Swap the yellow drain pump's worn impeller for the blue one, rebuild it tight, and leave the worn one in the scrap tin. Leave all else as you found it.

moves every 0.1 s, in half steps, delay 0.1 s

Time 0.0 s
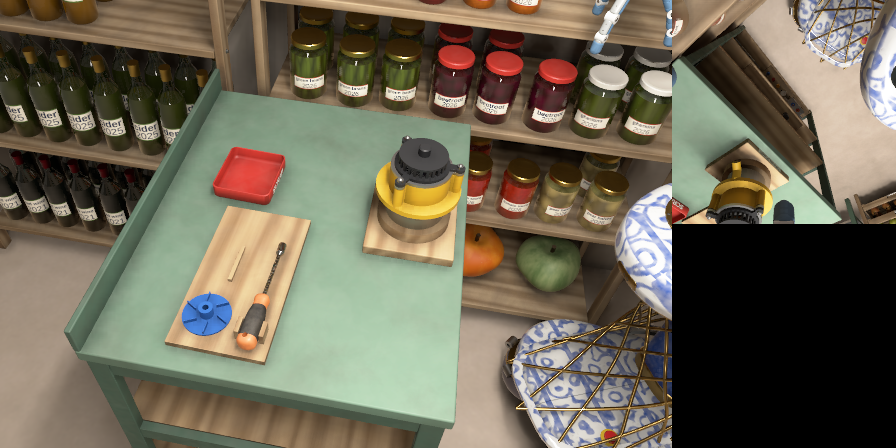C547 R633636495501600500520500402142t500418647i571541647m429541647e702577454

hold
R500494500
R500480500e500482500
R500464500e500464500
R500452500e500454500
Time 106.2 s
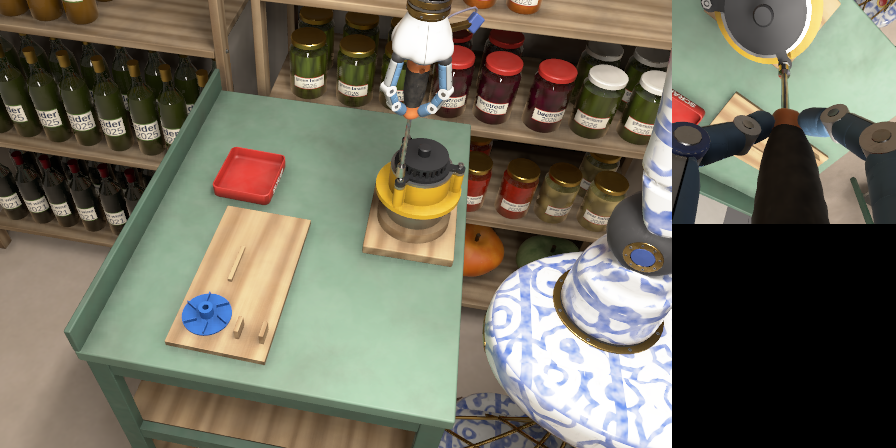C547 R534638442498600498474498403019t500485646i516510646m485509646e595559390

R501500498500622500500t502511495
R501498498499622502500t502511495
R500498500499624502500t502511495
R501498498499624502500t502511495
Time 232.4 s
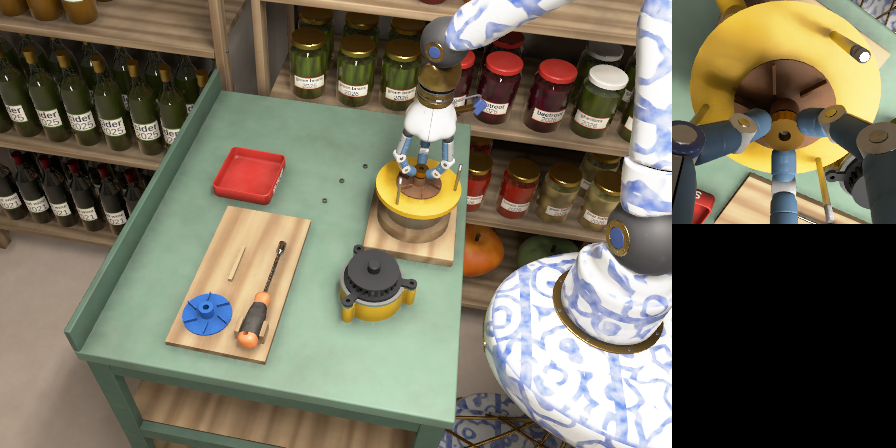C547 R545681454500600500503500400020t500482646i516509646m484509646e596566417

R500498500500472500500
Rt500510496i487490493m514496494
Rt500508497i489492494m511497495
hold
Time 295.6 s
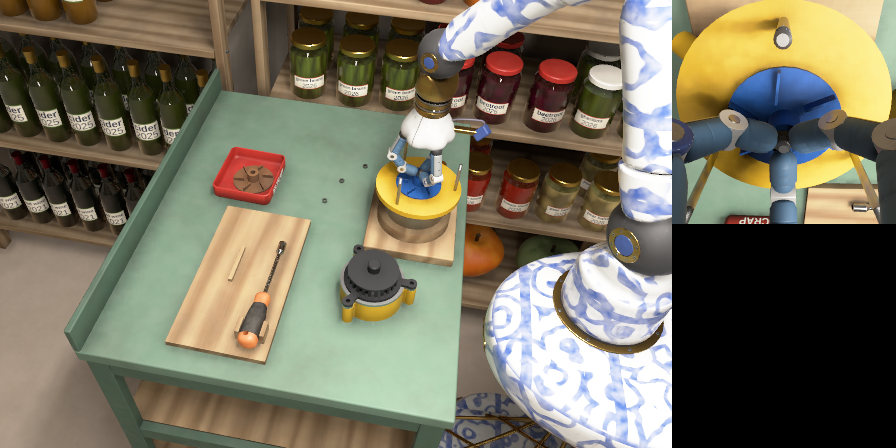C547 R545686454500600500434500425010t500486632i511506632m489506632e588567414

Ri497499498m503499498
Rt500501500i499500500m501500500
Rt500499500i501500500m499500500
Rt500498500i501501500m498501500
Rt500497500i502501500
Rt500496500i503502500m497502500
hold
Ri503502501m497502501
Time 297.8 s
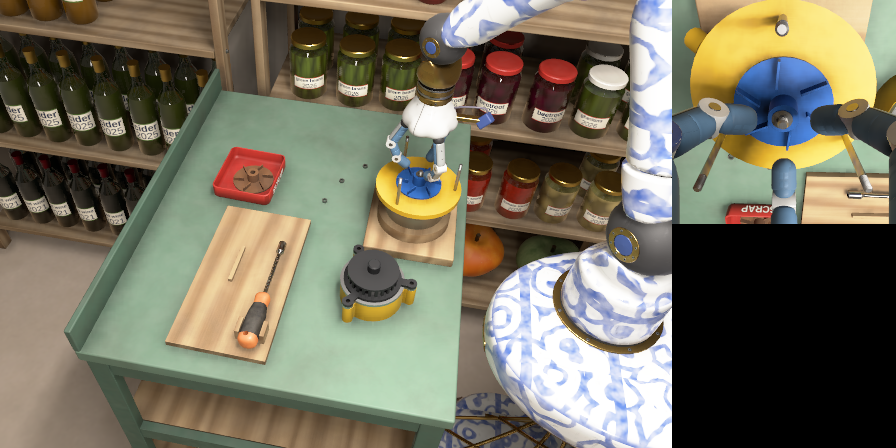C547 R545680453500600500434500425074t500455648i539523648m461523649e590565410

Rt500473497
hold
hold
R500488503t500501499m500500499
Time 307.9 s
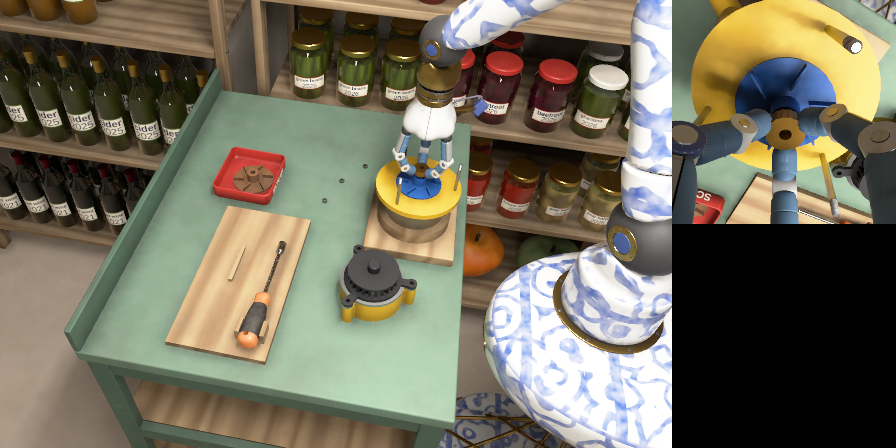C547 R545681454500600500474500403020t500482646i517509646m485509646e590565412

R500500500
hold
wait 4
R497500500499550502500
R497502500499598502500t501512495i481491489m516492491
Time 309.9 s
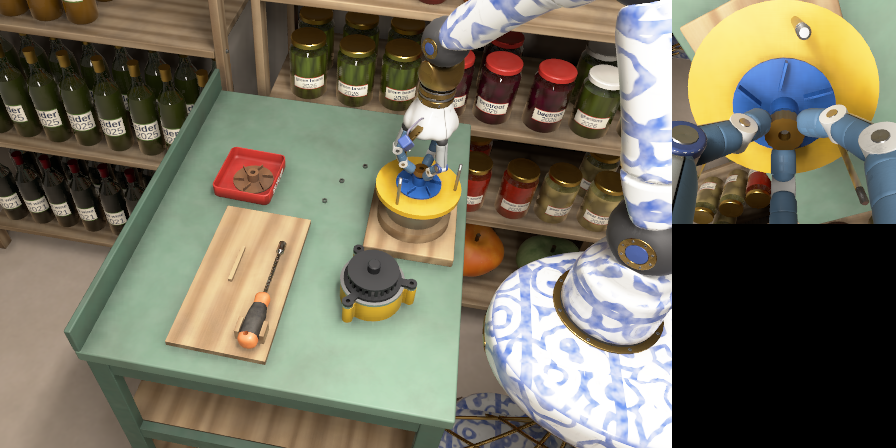C547 R545681454500600500479500598020t500482646i515510646m484509646e581565404

R497500500499620502500
R497500500500620500500
R496500499500622500500
R496500499499622502500
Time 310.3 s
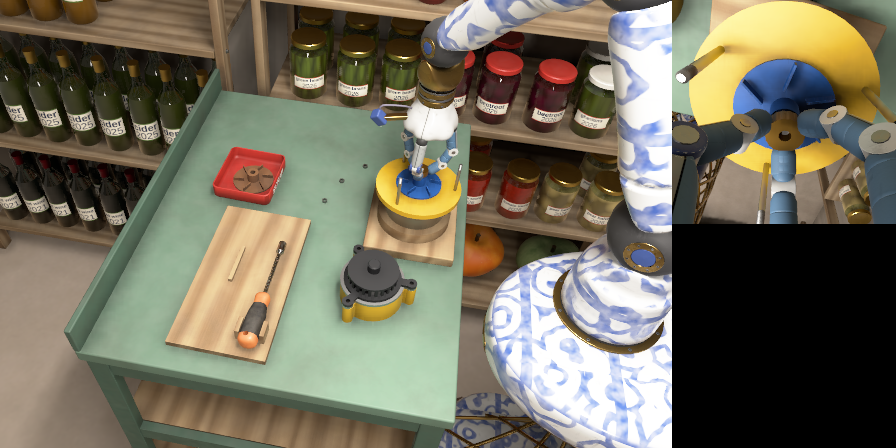C547 R545681453500600500562500578020t500483646i515510646m484509646e578565401

R497500500499622502500
R497500500500620500500
R497500500500620500500e486504489
R498500499500614500500
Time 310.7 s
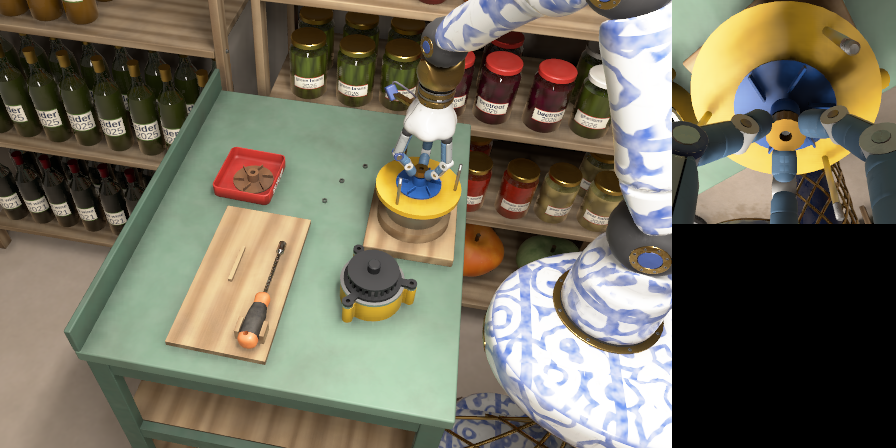C547 R545681453500600500600500501020t500483646i516510646m485509646e575566399

R498500499500572500500
R498500499500528500500
hold
hold
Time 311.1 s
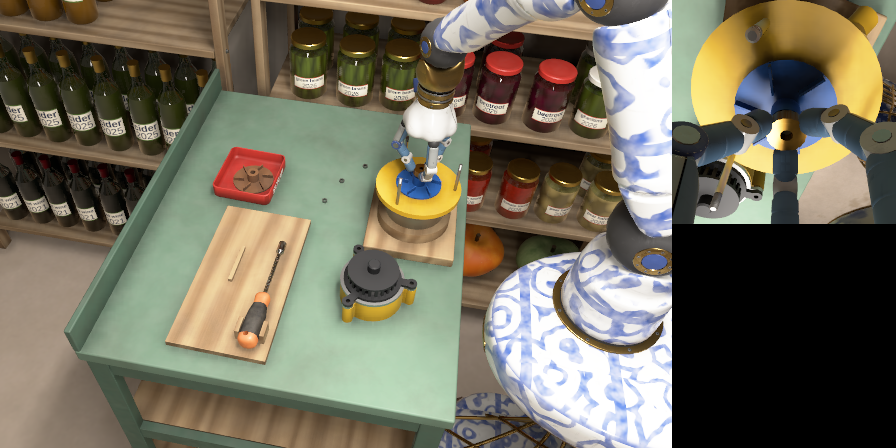C547 R545681453499600500591501458020t500483646i516510646m485510646e574566398

Rt501509496i485492493m512493494
Rt500503499i495497498m504498498
Rt500499500i501500500m499500500
Rt500499500i501501500m499501500
Rt500498500i501501500m498501500
Rt500498500i501501500m498501500
Rt500496500i502502500m497502500
Ri503502499
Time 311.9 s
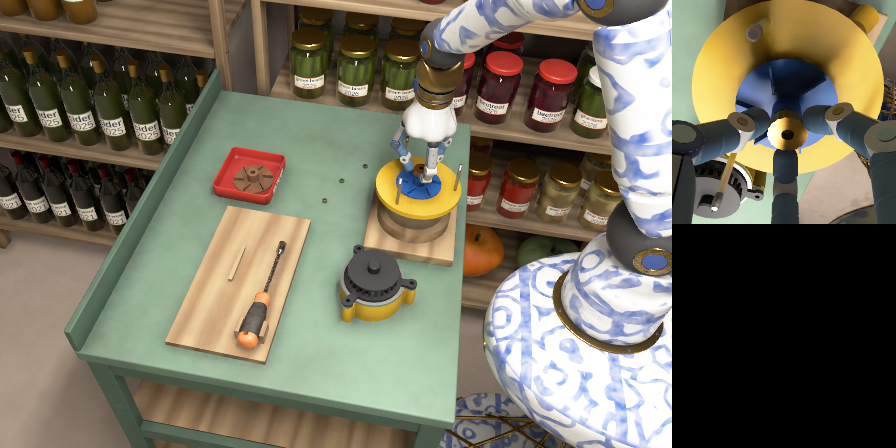C547 R545681453499600500591500459027t500479647i520512647m483511646e574566398

Ri502501499
Rt500498500i500499500m498500500
R500500500500492500500
R500500500500450500500m498500500
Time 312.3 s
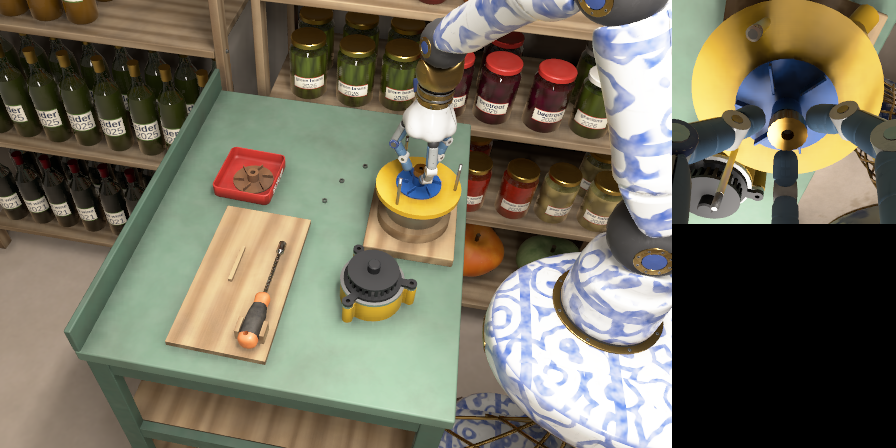C547 R545681453499600500592500461032t500476647i521512646m480512646e574566398

R502500501500406500500t500499500
R502498501500382500500
R500498500501378498500
R498500499500376500500i501500500
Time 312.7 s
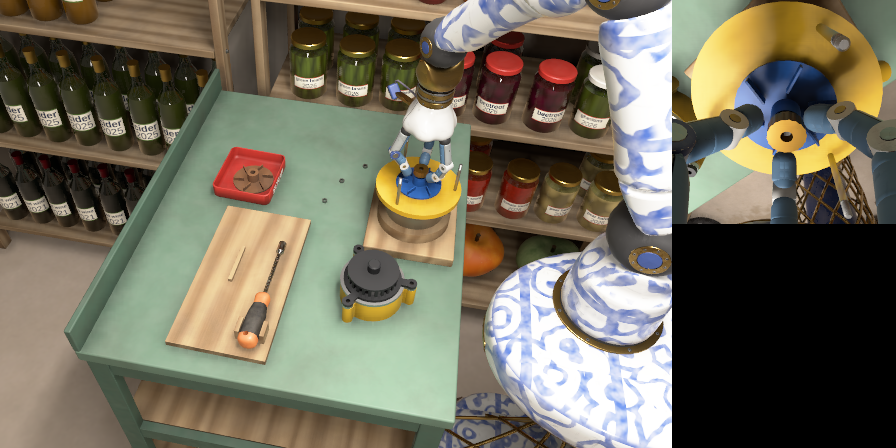C547 R545681453500600500593500537032t500476647i521512647m479512646e577565400

R500500500500378500500
R502500501502378501500
R500500500502378501500
R500500500500378500500
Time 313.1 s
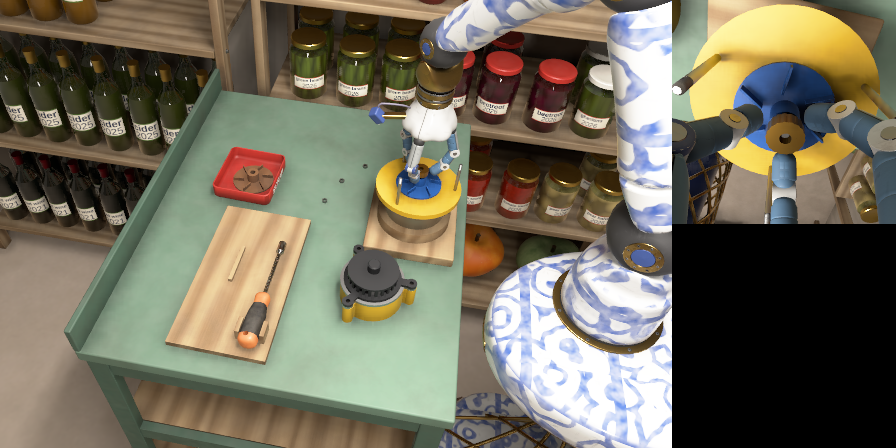C547 R545681453499600500530500596033t500476647i521512647m479512646e580565403

R499498502500378500500
R499498502500378500500
R500500500501378498500
R500500500501378498500
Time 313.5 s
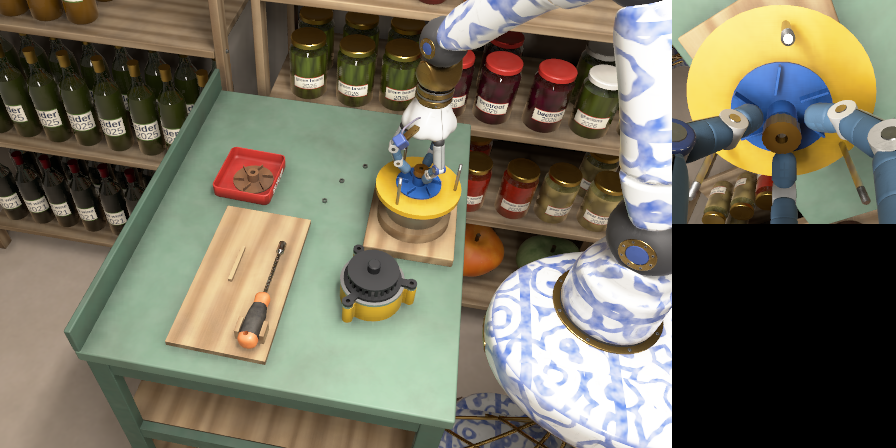C547 R545681453500600500444500583033t500476647i522512647m479512646e583565405

R500500500500376500500
R502500501500378500500
R502500501500378500500
R500500500500378500500
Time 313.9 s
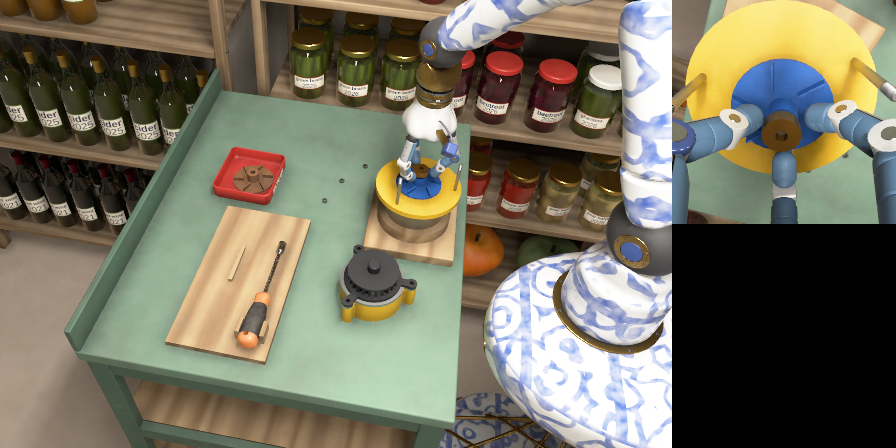C547 R545681454500600500400500508033t500476647i522512647m479512646e585565408

R500500500502378501500
R500500500502378501500e519500515
R500498500500378500500
R500498500501378498500
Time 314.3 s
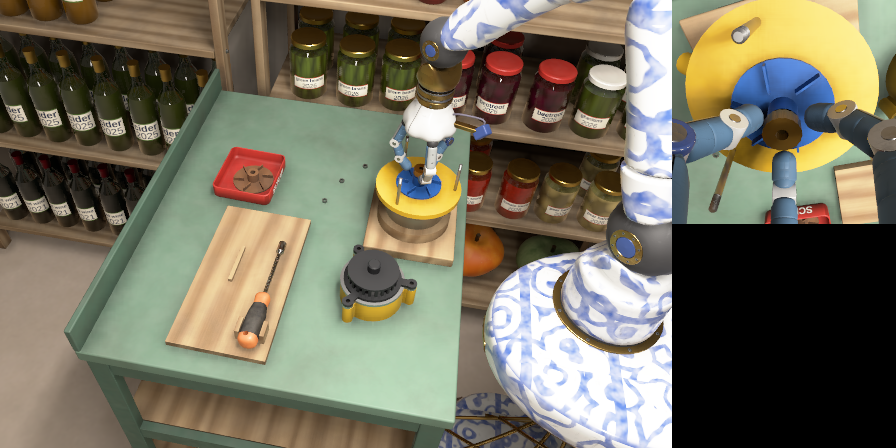C547 R545681454500600499431499427033t500476647i522512647m479512646e589565411

R500500500501376498500
R501500498500376500500
R500500500500386500500
R500500500502428501500
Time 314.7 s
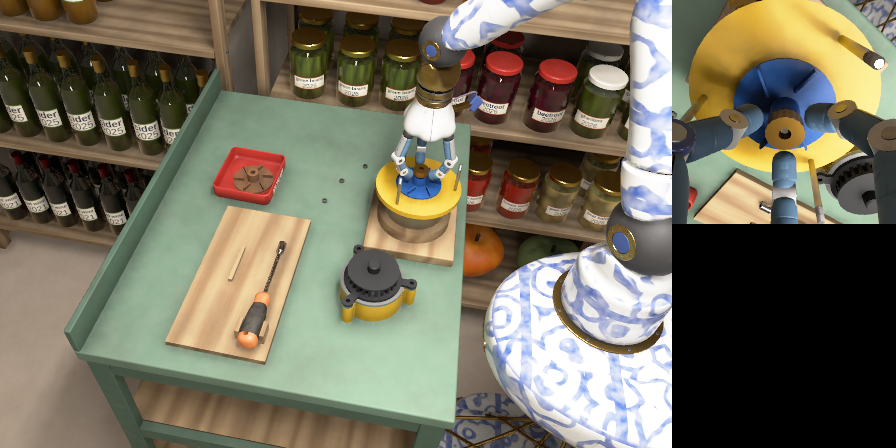C547 R545681453500600499512499401033t500476647i522512647m479512646e592565413

R500500500502472501500
hold
hold
Rt500503500i497499500m502499500
Rt500505500i495498500m504498500
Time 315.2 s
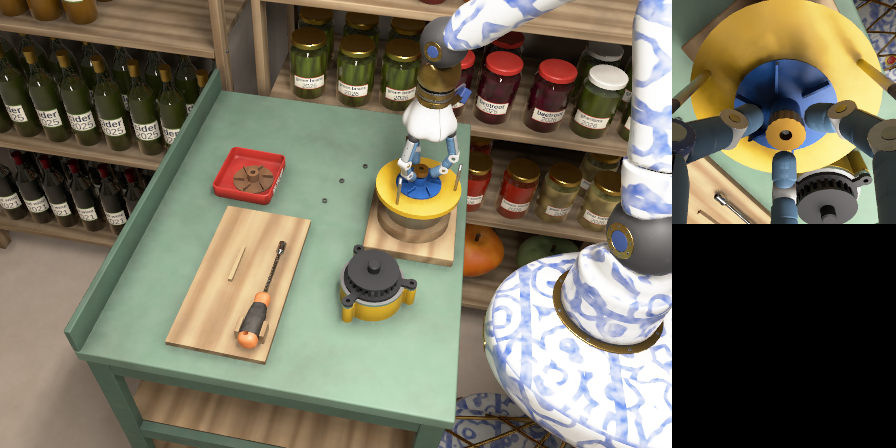C547 R545681454500600500524500403032t500476647i521512647m479512646e592565413

Rt500505500
Rt500505500i495497500m504498500
Rt500505500i499500500m504498500
Rt500500499m504498501
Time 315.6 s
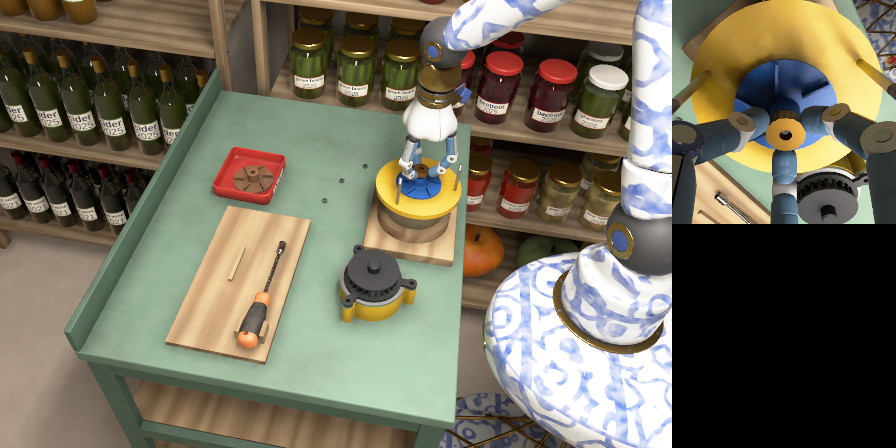C547 R545681454500600500524500403024t500481647i518510647m483510646e592565413

Rt500499499i500500499m504497500
Rt500505498i493496497m503497498
Rt500511496i487492494m509494494
Rt500513496i485491493m512493493
R500500500500508500500
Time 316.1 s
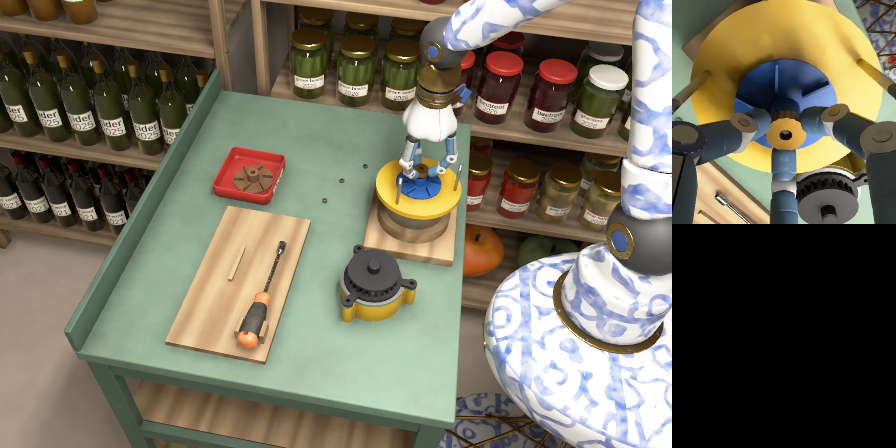C547 R545681454500600500524500403021t500482646i517510647m485508646e592565413

R500498500498550499500
R500498500497596500500t500511495i486492493
R501500498499618502500t500512494i484491492m513493493
R500500497500622500500t500513494i482490491m514492492
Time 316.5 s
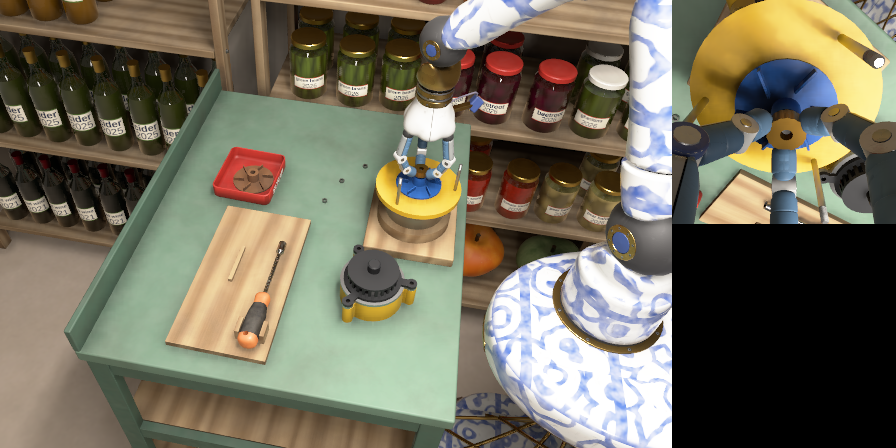C547 R545681454499600500468499405020t500483647i517510647m485508646e590565412

R500500497498622499500t500514493i481489490m516492491
R498500499498622499500t500515493
R498500499499622502500
R497500497499624502500m517493491
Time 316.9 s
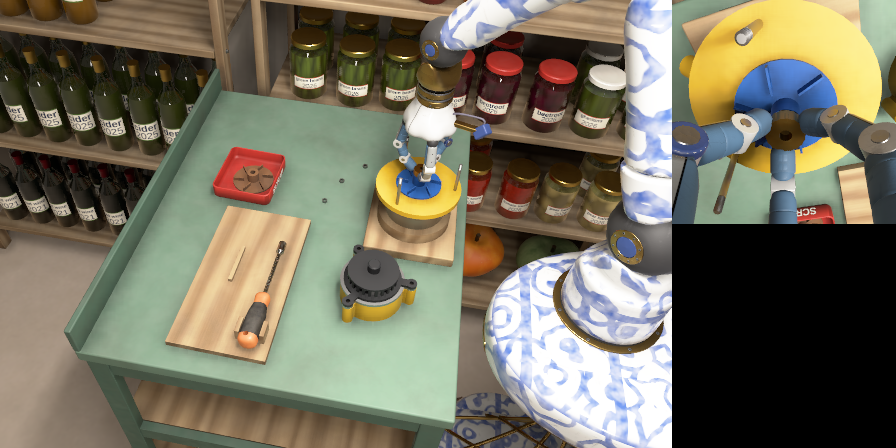C547 R545681454500600500406500466020t500482647i516510647m485508646e587565409

R497500497499624502500
R497500497500622500500
R497498497500622500500
R496500499499622502500
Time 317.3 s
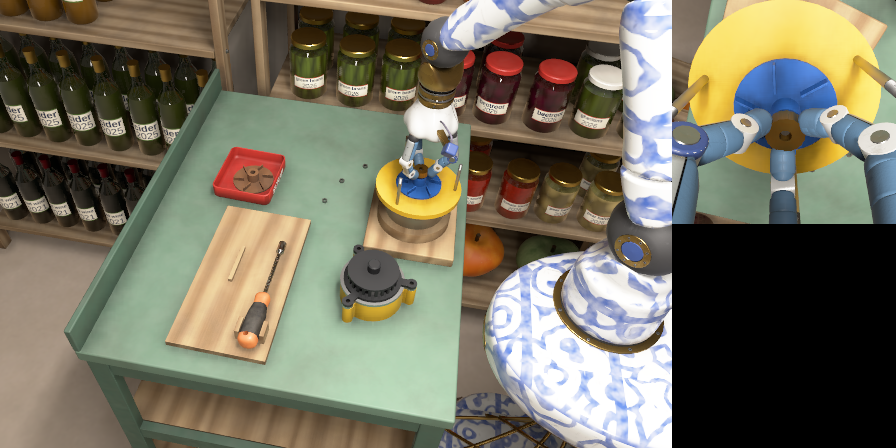C547 R546681454500600500415500552020t500482647i516510647m485508646e584565406

R496500499499622502500
R496500499499622502500
R494500501500622500500
R494500501500622500500t500515492i483488490m518494491e491502492
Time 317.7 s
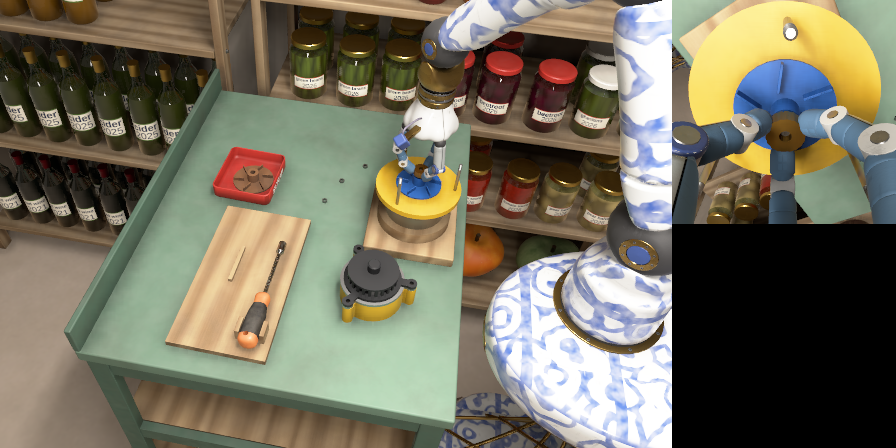C547 R546681453500600499487501599020t500483647i515510647m484508646e581565404

R494500501500624500500
R496500502500622500500
R496500502500622500500
R496500502500622500500
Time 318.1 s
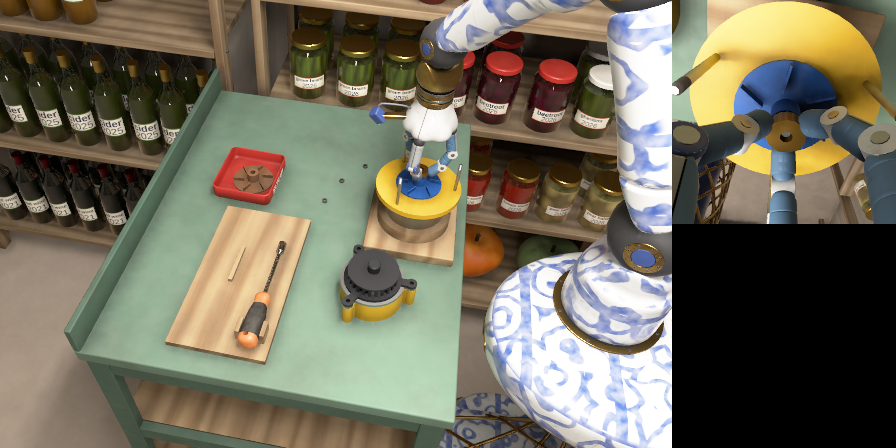C547 R545681453500600499570500572020t500483646i516511647m485508646e578565402

R497500503500622500500
R499500502500622500500
R499500502500624500500
R499500502500616500500
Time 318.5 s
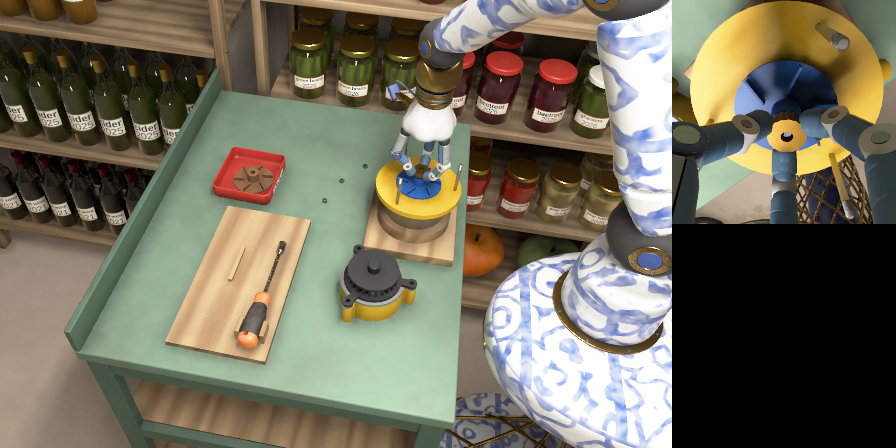C547 R545681453500600499600500490020t500483646i516511647m485509646e574566399

R500500500500572500500
R502500501500526500500
hold
hold
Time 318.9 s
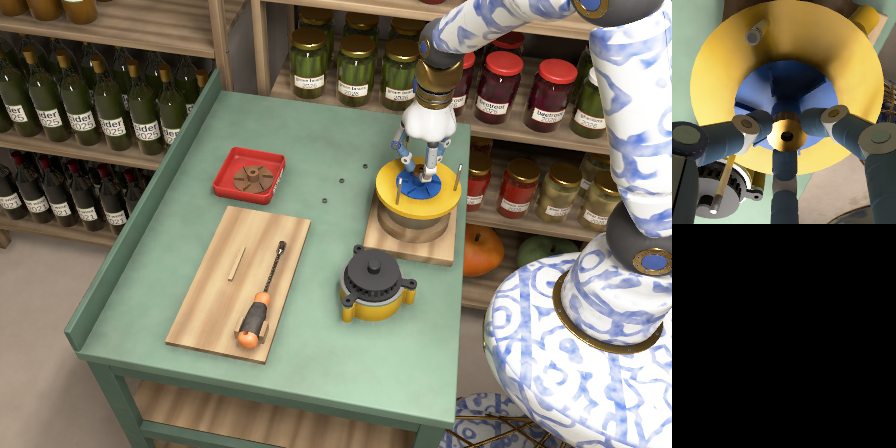C547 R545682453500600499591500459020t500483646i517511647m485509646e573567398

R500500500502500501500t500507497i490494495m509497496
Rt500499500i499500500m501500500
R502500501500500500500i501500500m499500500
Rt500499500i501501500m499501500
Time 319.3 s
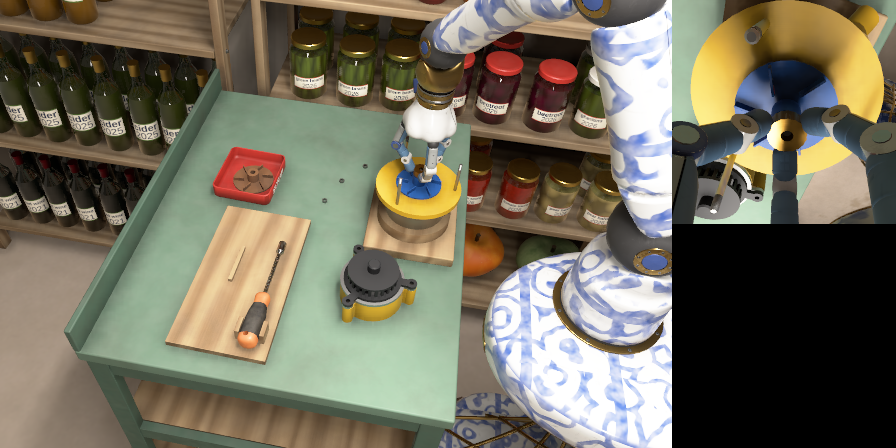C547 R545681453500600500591500459023t500481646i518511647m484509647e573566398

Rt500499500i502501500m498501500
R500500500t500498500i502501500m498502500
Rt500495500i503501500m496503500
Rt500495500
Rm497501500
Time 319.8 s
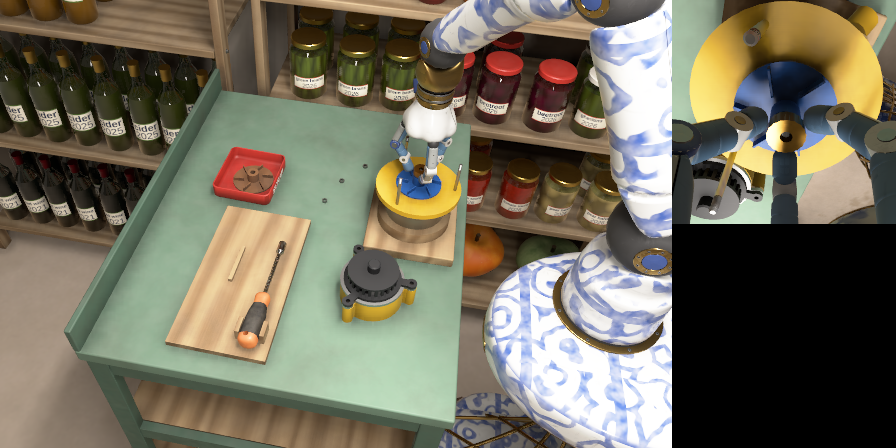C547 R545682454500600500591500459031t500477646i521513647m480512647e573566398

hold
R500498500500474500500
R500498500500426500500
R500500500500390500500i500499499
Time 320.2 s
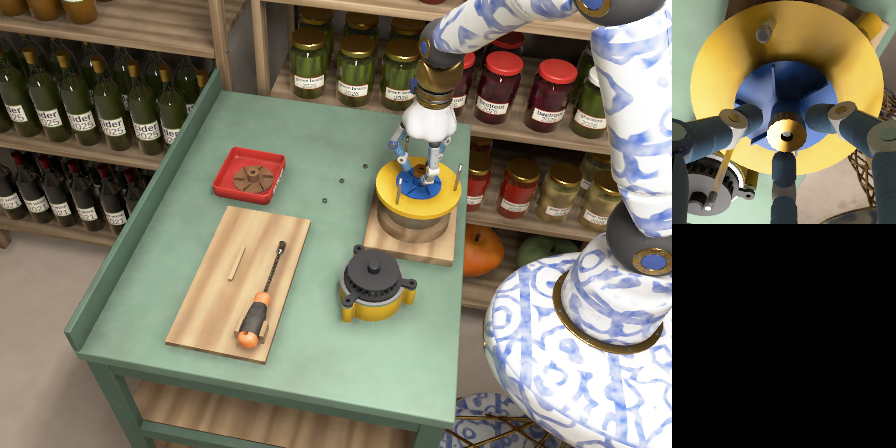C547 R545681453500600499598500482033t500475647i521513647m479512647e574566399

R500500500502378501500
R502500501502378501500
R502498501500378500500
R500500500500378500500
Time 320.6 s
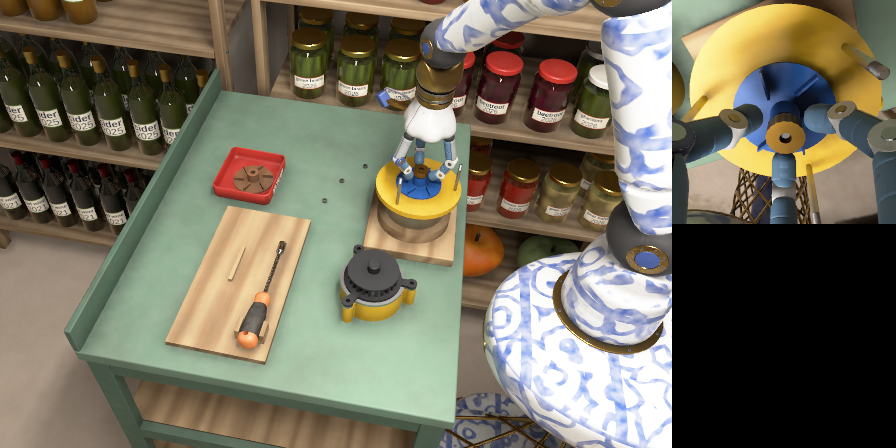C547 R545681454500600499576501565033t500475647i521512646m479512647e578565402

R498500499500378500500
R500500500503378500500
R500500500502378501500
R500500500500378500500
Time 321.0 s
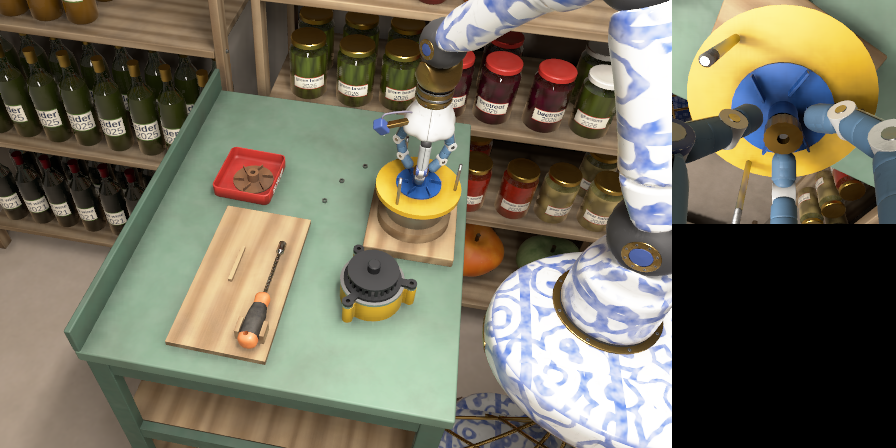C547 R545682453500600500496500600033t500475647i521512646m479512647e581565404

R502498501500378500500
R500498500500378500500
R500500500500378500500
R500500500503378500500
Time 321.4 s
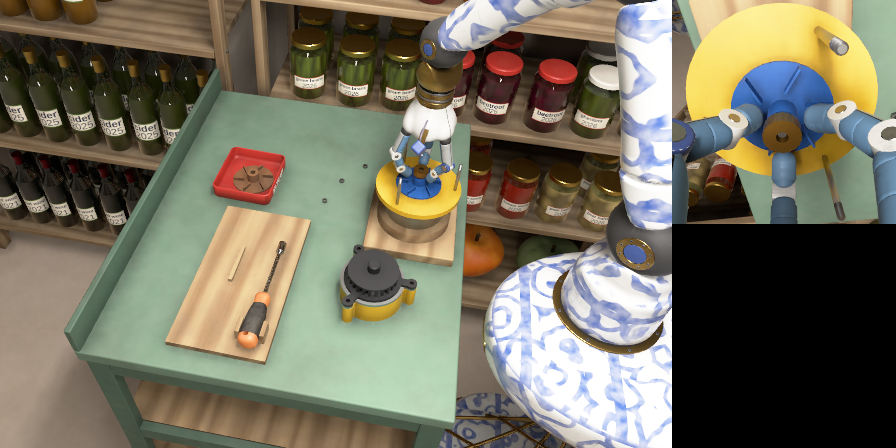C547 R545681453500600499420500560033t500475647i521512646m479512647e584565406

R500500500503378500500
R500498500500378500500
R500500500500378500500e518500519
R500500500500378500500
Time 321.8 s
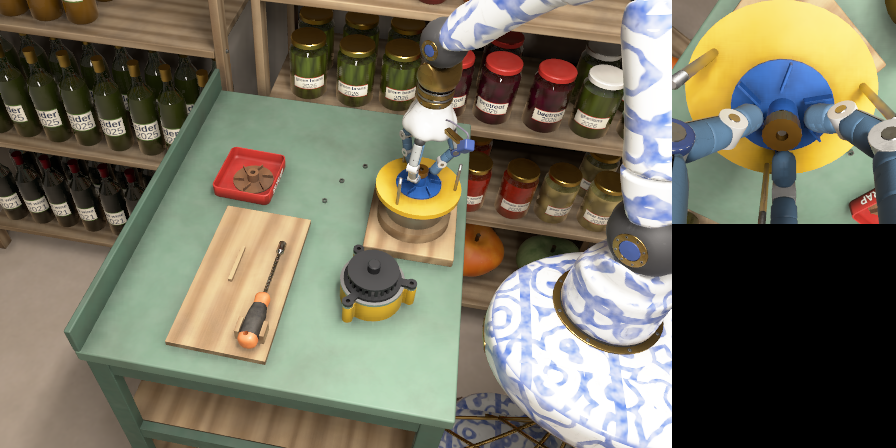C547 R545681453500600499403499475033t500475647i521512646m479512647e587565409

R500500500501378498500
R500500500501378498500
R500500500502378501500
R500500500500376500500
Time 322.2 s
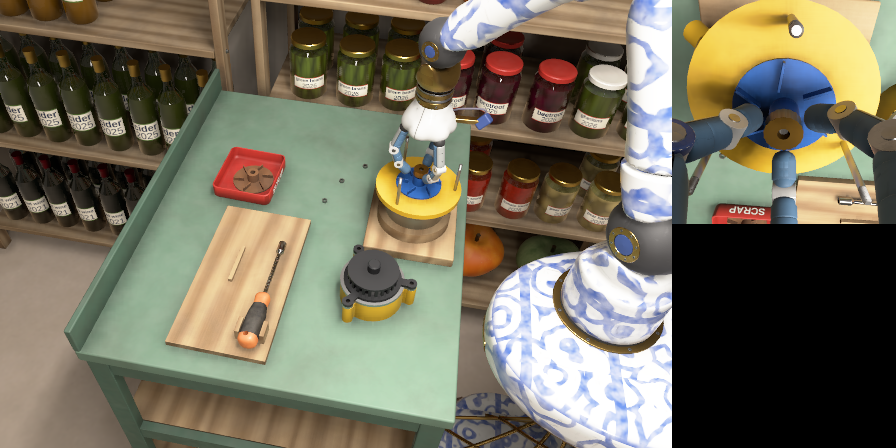C547 R545681454500600500459500409033t500475647i521512646m479512647e590565412

R500500500500378500500
R500500500500406500500
R501498498502452501500
hold
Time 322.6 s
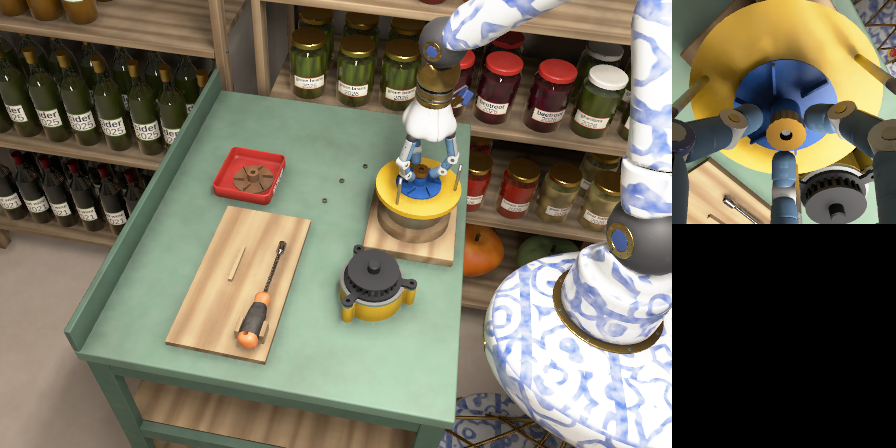C547 R545681453500600500524500403033t500475647i521512646m479512647e592565414

R500500500
hold
hold
Rt500503500i498499500m503498500
Rt500505500i496498500m505497500
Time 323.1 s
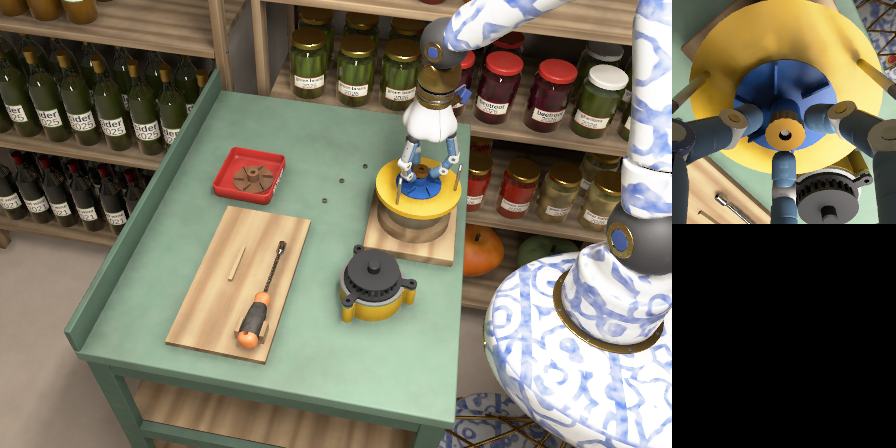C547 R545682453499600500524500403032t500476647i521512646m479512647e592565414

hold
Rt500505500i496498500m505497500
Rt500505500i500501500m505497500
Rt500499500m505497500
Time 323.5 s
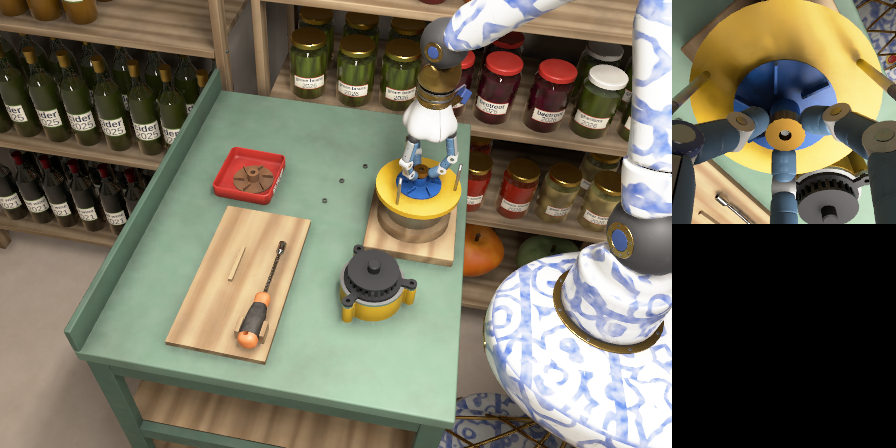C547 R545681454499600500524500403023t500481647i518511647m484509647e592565414

Rt500503498i496497498m504498497
Rt500508496i488493495m510494494
R500500500498508499500t500512495i485491493m512493492
R500498500498550499500i487492494
R500498500500594500500t500510496i487493494
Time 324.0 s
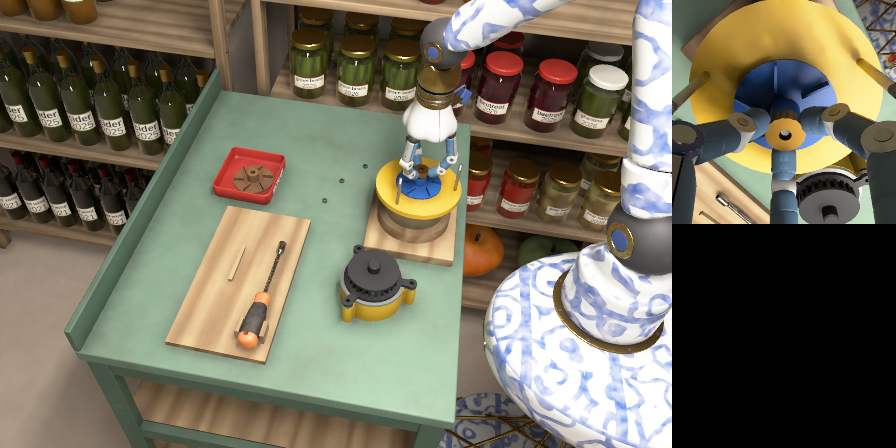C547 R545682454500600499518499402021t500481646i517510646m486508646e592565414

R500498500500616500500t500511495i486493493m513493493
R500500500499622502500t500512494i484492492m514492492
R500500500499622502500t500514494i483491491m516491491
R500498497498622499500t500514493i482490490m517490490
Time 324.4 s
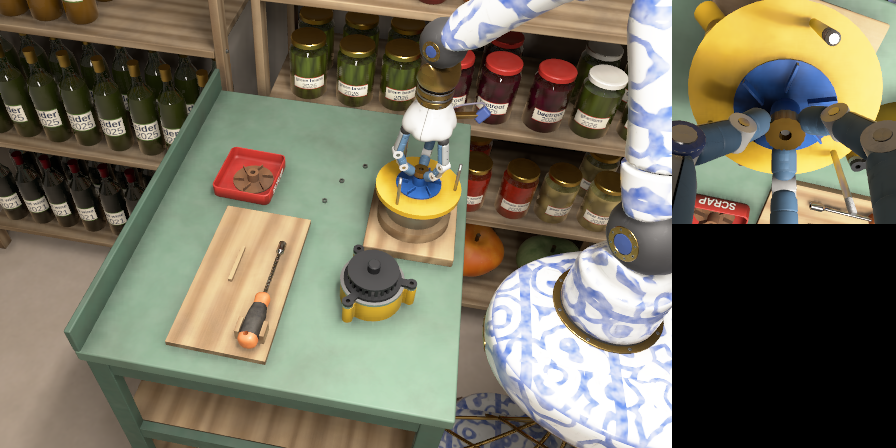C547 R545682454499600500438499421021t500482646i517509646m486508646e588565411

R500498497498622499500
R498498499500622500500
R498498499500622500500
R498498499499622502500
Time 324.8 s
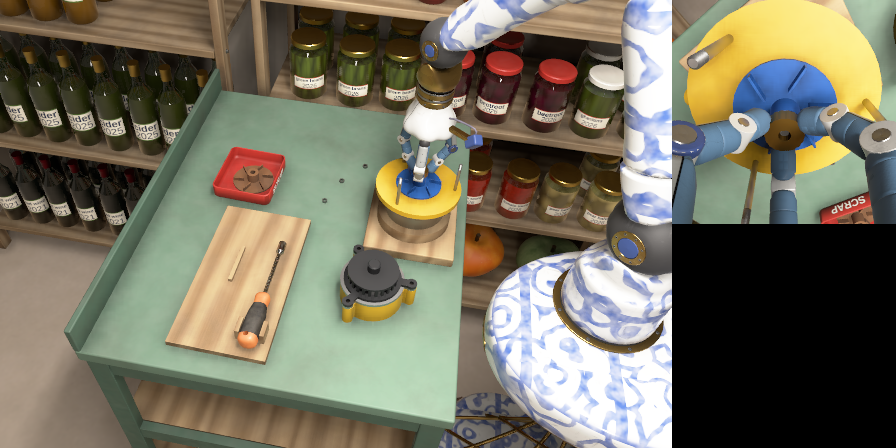C547 R545682454500600500400500499020t500481646i517509646m485508646e585565408

R497498497499624502500
R497498497499622502500i483492491m517491490
R497500497500622500500
R496500499500622500500
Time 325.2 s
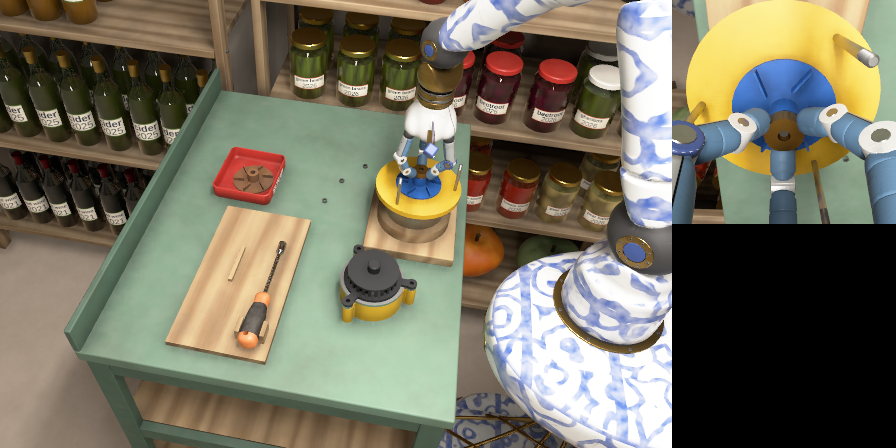C547 R545682454500600500436500577020t500481646i516509646m485508646e582565405

R496498499499624502500
R497498500499622502500
R497500500500622500500t500514494i485490492m519491490e491502492
R497500500500622500500
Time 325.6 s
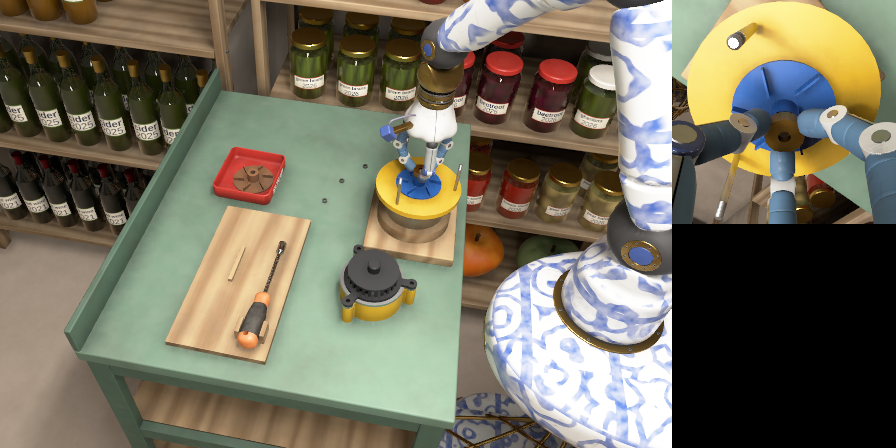C547 R545682453500600499520501598020t500482646i516510646m484508646e580565403

R497498500499624502500
R497500500499622502500
R497500500500622500500i484490491
R499500502500622500500
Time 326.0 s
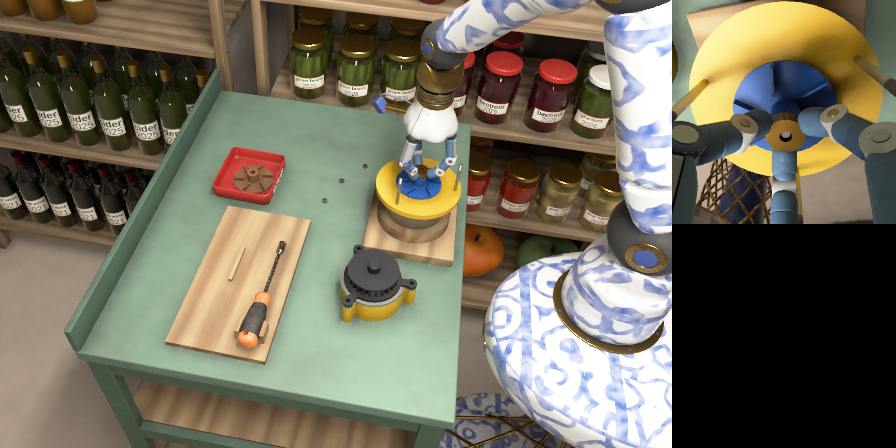C547 R545682453499600499589501545020t500482646i517510646m485509646e577565401

R499500502500622500500
R499500502498616499500
R499500502498574499500
hold
